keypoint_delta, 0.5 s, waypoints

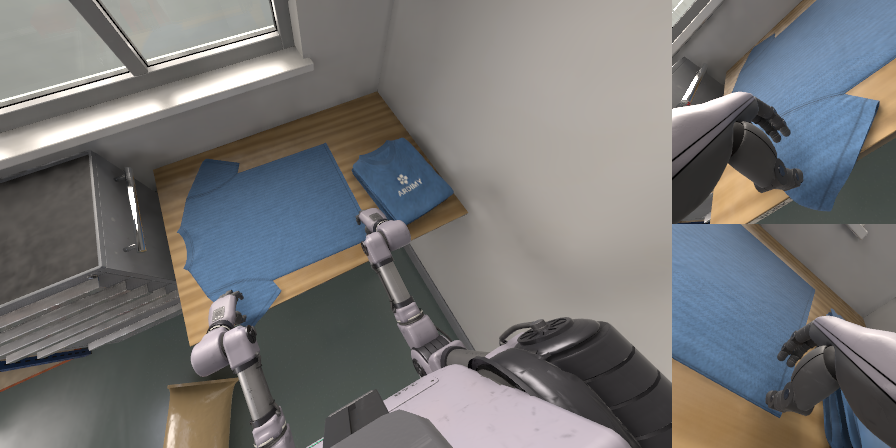R 108 794 290, -1 100 1, -40 -1 92, 44, tips 15 17 125, 23 77 126, 5 77 125, -13 77 122, -34 77 109. L -316 794 11, 0 100 1, 39 1 -92, 48, tips 15 -15 125, 23 -77 126, 5 -78 125, -14 -78 122, -35 -80 109. Base. Camera 830, 0 93 36, 100 0 0

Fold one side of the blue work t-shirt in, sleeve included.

R500513499502500499498499507t500500500i500500500m500500500r500500500l500500500 L501513500496500506500499498t500497500i500501500m500501500r500501500l501503500 B500500500
